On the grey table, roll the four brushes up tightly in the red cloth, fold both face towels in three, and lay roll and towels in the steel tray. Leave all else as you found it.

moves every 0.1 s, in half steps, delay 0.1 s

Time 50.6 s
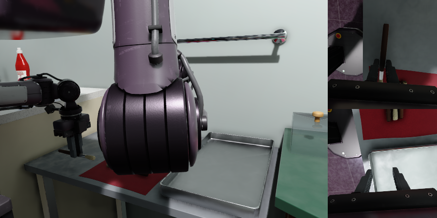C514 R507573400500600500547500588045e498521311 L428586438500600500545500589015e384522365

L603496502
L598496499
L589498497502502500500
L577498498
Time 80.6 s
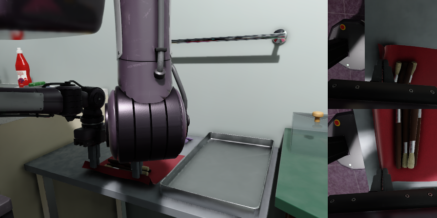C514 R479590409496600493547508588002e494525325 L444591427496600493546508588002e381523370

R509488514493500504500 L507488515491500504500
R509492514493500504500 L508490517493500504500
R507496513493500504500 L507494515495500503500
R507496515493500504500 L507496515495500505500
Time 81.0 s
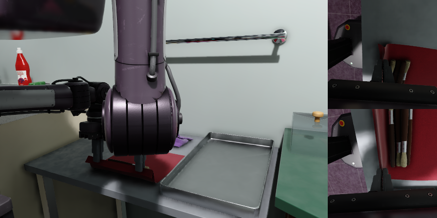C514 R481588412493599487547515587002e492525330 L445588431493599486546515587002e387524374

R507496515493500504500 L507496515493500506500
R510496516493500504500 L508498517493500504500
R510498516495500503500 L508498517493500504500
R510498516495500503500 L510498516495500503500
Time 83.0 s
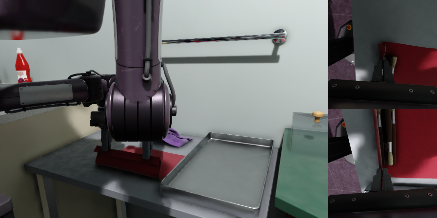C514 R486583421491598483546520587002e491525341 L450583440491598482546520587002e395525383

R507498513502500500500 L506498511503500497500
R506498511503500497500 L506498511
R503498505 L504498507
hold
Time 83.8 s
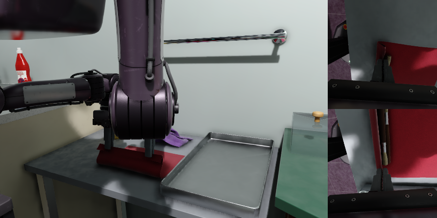C514 R487583425492599485546517587002e492525343 L452583444492598484546518587002e396525384

R507512515 L507512513
R506512511 L506510511
R504510509 L506510509
R504508507 L504510507
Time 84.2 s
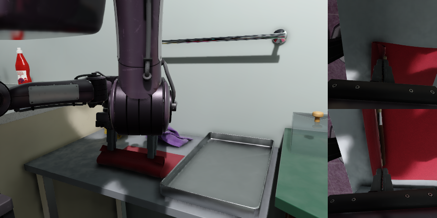C514 R489586428491598485546518587002e491524346 L453586447492599485547517587002e398525386

R506508507 L504508507
R506510507 L504508507
R503510505 L504508507
R503508503 L503508505
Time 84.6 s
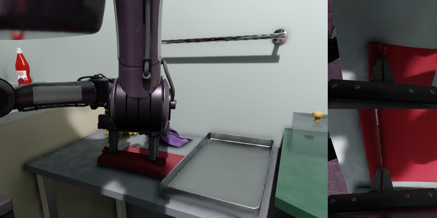C514 R490588430491598485546518587002e491524348 L454588448492599485547517587002e400525388

hold
R500498500
hold
hold
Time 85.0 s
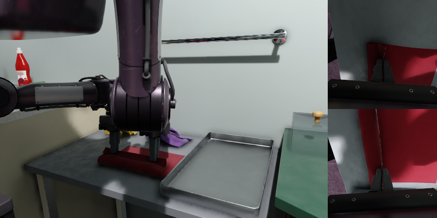C514 R490589431491598485546517587002e491524349 L455589449492599485547517587002e401525388

hold
R502506502502500498500 L500506502502500500500
R503512505503500497500 L503510505504498499500
R505510505503500497500 L504510507504498499500
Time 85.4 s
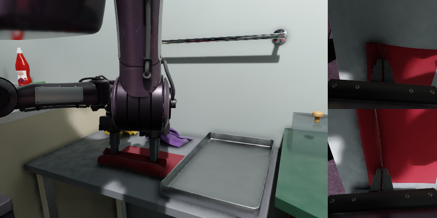C514 R490590431492599485546516587002e491524349 L455590450492599486547516587002e401525389

R503506505503500497510 L504506507504500499510
R503502505503500497500 L503502505
R503500503 L503500505504500499500
R503500503502500500500 L503500505
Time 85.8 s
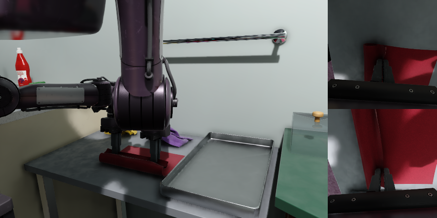C514 R491592433494599488547514587012e492524350 L456592451493599488546514588002e401525390

R503500503504500499518 L503498503502500498527
R503498505 L503498503502500498500
R503498503502500500500 L503498503504500499500
R503496503504500499500 L501498504504500499500
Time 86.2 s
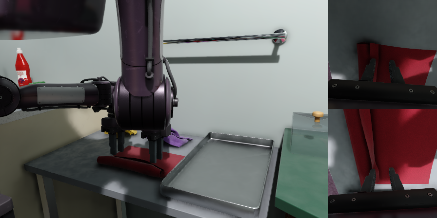C514 R492592434495599490547512588030e492524350 L456592453494599490546512588030e402525390

R503496503 L501496506
R503498505502500498500 L503496505502500498500
R504498507503500497500 L506496507503500497500
R506494509 L506496509504500499500
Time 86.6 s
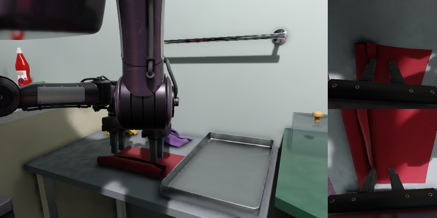C514 R492591435496600491547510588030e493524351 L457591454495600491547510588030e402525390

R506492511504500499500 L506492511504500499500
R505490511505500497500 L504490509505500497500
R504488509505500497526 L504488509505500497526
R503484503505500497500 L503484503505500497500
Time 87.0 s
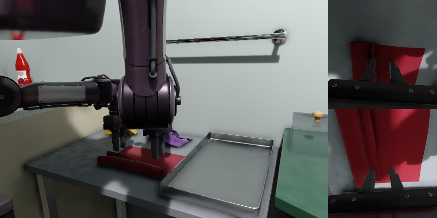C514 R494590438498600495547506588030e493524351 L458590457497600495547506588030e402525391

R500480500505500497500 L502480500505500497500
R500478498505500497500 L500478498505500497500
R502476498506500499500 L499478496505500497500
R500484498504500499500 L500484498
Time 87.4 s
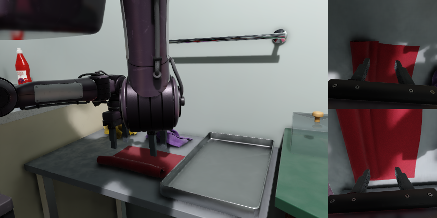C514 R494586439500600499547501588056e495524349 L459586457499600499547501588056e400525390

hold
hold
L500500498
R497498497500500500503 L499500494500500500503
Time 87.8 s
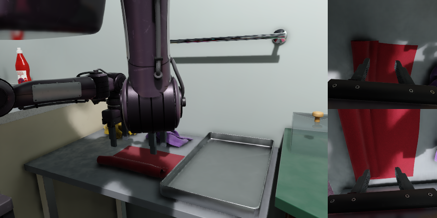C514 R494584439500600500547500588056e495524348 L459584457500600500547500588056e399525389

R484498485 L499500478
R470500476 L502498461
R465500473 L500498455
R468500474 L499500457
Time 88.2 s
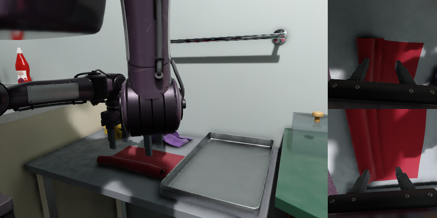C514 R490584435500600500547500588059e495525346 L459584452500600500547500588059e397525387

R473502477 L500502463
R478500482 L499502469
R484502483 L498502474
R486504483 L495502479502500500500
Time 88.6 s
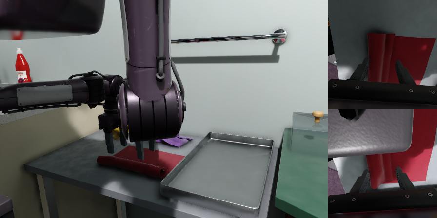C514 R484585431500600500547500588059e495525342 L459585444500600500547500588059e393525383

R490508484 L494508483
R493512487 L495514487
R496518491 L496518491
R496520493 L496520493
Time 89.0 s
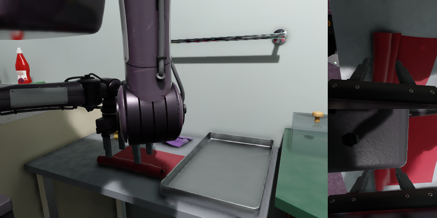C514 R482587428500600500547500588059e495525340 L458587441500600501547500588059e391525381

R497518497 L499520496
R500516498 L500516498
R500516498 L500514498
R500516498 L500516498
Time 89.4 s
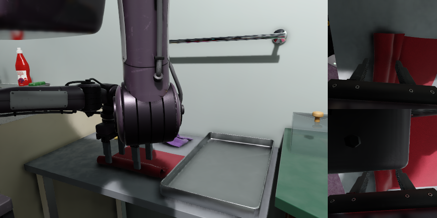C514 R482591428500600500547500588059e494525339 L457591441500600500547500588059e391525380

R500516498 L500516498
R502516498 L500514500
R502514500 L500514498
R500514498 L500514498
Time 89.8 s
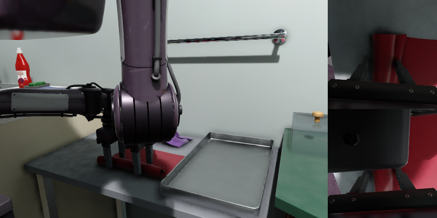C514 R482595428500600500547500588059e493525340 L457595441500600500547500588059e392525380

hold
hold
hold
hold
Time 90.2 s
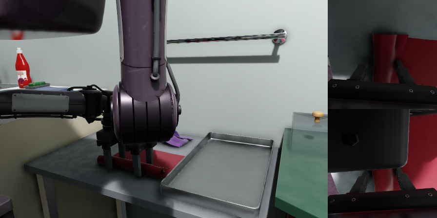C514 R482597428500600500547500588059e493525340 L457597441500600501547500588059e392525380

R500500498500500500497 L500500498500500500497
hold
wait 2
L502498498498500500497
R500498500502500500497
